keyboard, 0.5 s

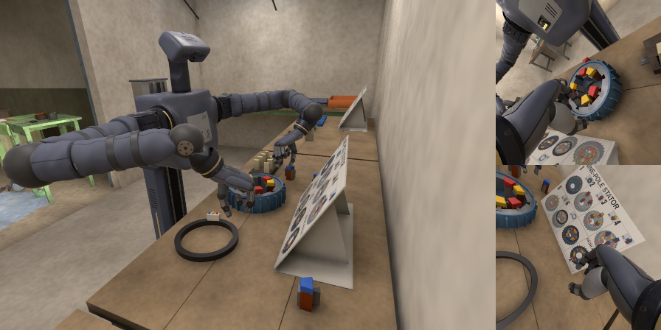R -36 339 568, 0 100 0, 95 -1 31, 18, tips 15 24 125, 15 70 126, 6 43 74, -10 40 66, -21 39 60. L 127 367 943, -2 98 -21, 99 4 10, 19, tips 16 -23 124, 15 -71 126, 7 -43 71, -10 -41 61, -21 -40 56. Base. Camera 505, -1 36 93, 100 4 0

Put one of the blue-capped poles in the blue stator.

L> d114 f6 w42 i8 q20 j3 thumb -1 0 0 middle -1 0 1 ring 0 0 3 little 0 0 2
